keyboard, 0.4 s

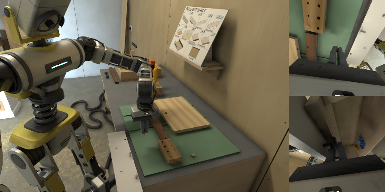R -82 640 500, 68 0 73, 0 100 0, 11. L 11 519 635, 0 100 0, -96 1 -29, 6. Base. Camera 1431, 1 48 88, 100 -2 0

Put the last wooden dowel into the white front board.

R> x11 L> a59 f14 w12 q1 x6
